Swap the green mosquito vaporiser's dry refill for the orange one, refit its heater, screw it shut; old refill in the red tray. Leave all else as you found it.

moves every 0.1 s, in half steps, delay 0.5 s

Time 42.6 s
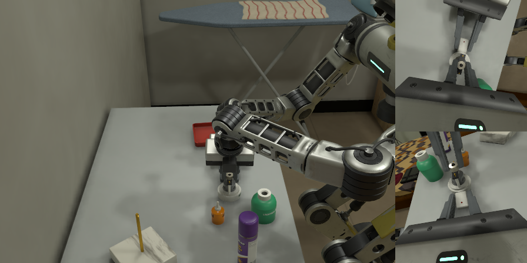C533 R513686479493547412400500508027e576679565 L513675469503594533600500492017e569624408

L574514526500486500500
L581538530500482500500
L574562526500482500500
L557574520500484498500
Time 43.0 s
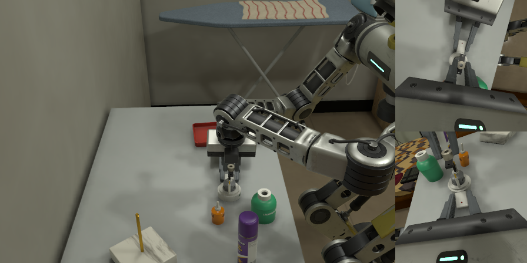C533 R513686479493547412400500508027e576679565 L514667470502594533600500494017e569621407

L534570512500488498500e510524492
L515558506500492500500e505516497
L504540501
L502526500
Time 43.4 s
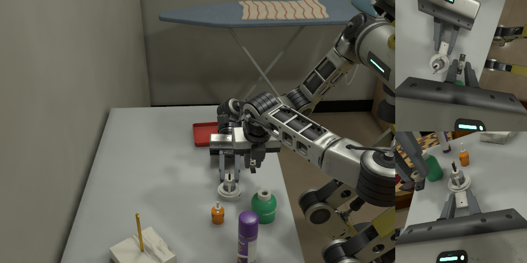C533 R513686479493547412400500508027e576679565 L530672475498594533600501504017e574622401

L500512500
hold
hold
R500500500500500500513 L500502500500500500511
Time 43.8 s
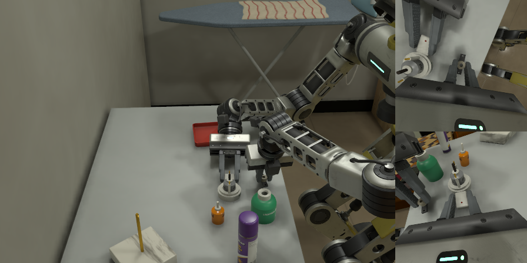C533 R513686479493547412400500508027e576679565 L536686478496594533599500512017e577627399

hold
hold
hold
L500494500
L500484500
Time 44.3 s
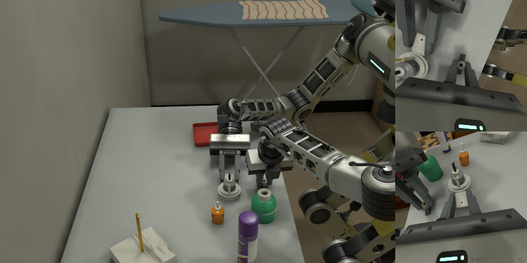C533 R513686479493547412400500508027e576679565 L536688478496594533599500512017e577629399

R500494500 L497464497500498500504
R500482500 L493444494500492500500
R500466500506504499503 L480434481500486500507
R498452500517510498500 L460438461500480500500
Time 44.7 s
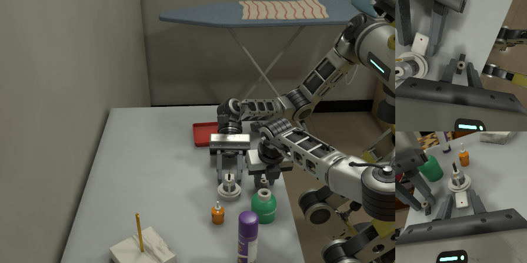C533 R513686479493547412400500508040e575679565 L536688478496594533599500512028e577629399

R497446497532514496500 L442452442500472500507
R496456493543518492500 L429470429500466500500
R496468484548522491505 L422488423502464500505
R497478477548524489500e449442440 L419496420502466500500e503492497
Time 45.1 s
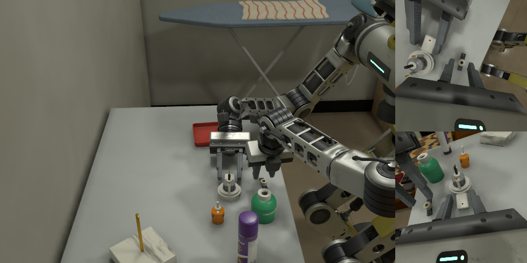C533 R513684479493548412400500508043e575679565 L535679477494594533599500516039e577626398

R497482470548524487500e455434425 L426502424500470500500
R498486467547524485500e458424420 L436500435500476502500
R499486469538520487500e465424434 L452502451500484502500
R500486475525514490500e476438455 L468500470500492500500
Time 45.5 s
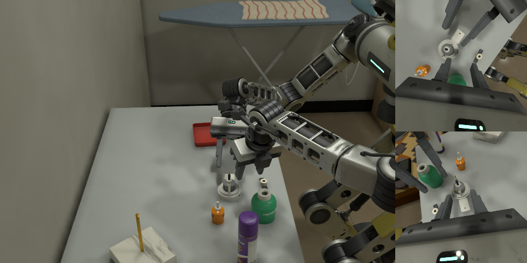C533 R513674477486568428402501519048e567672563 L522670464488594531593500537051e580622396

R499488485514508493500e486458474 L483498486
hold
hold
L500500500
